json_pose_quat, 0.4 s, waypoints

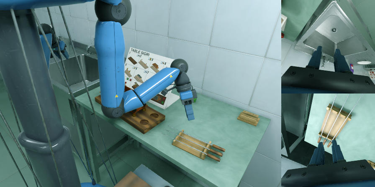R 224 -489 161, -20 -35 -91, 92 24 -30, 24. L 418 316 275, 56 12 -82, -21 98 0, 36. Base. Camera -523 -521 704, 81 29 -51, 34 -94 0
{"right": {"position": [0.224, -0.489, 0.161], "rotation": [0.022, 0.581, 0.787, -0.205], "gripper": 0.024}, "left": {"position": [0.418, 0.316, 0.275], "rotation": [0.301, -0.102, 0.948, 0.033], "gripper": 0.036}, "base": [0.000, 0.000, 0.000]}

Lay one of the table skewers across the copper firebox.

{"right": {"position": [0.151, -0.574, 0.122], "rotation": [0.019, 0.746, 0.658, -0.101]}}
